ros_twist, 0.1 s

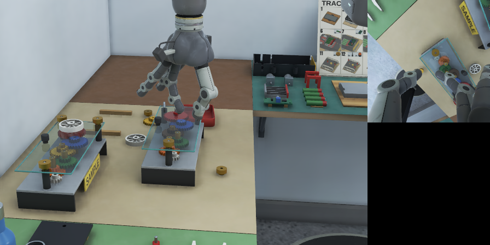R 529 320 182, 0 0 -100, 79 -61 0, 32, tips 0 -29 176, 30 125 157, 0 26 178, -30 125 157. Base. Camera 400 1452 603, 11 -92 -37, -99 -13 1

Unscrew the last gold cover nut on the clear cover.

twist: {linear: {x: 0.104, y: 0.054, z: -0.073}, angular: {x: -0.04, y: 0.00, z: -2.06}}
gripper: {position: 0.032}
thumb: {thumb_x: 0.000, thumb_y: 0.000, thumb_z: 0.000}
index: {index_x: 0.000, index_y: 0.000, index_z: 0.000}
middle: {middle_x: 0.000, middle_y: 0.000, middle_z: 0.000}
ring: {ring_x: 0.000, ring_y: 0.000, ring_z: 0.000}
cmd_vel: {linear: {x: 0.000, y: 0.000}, angular: {z: 0.00}}
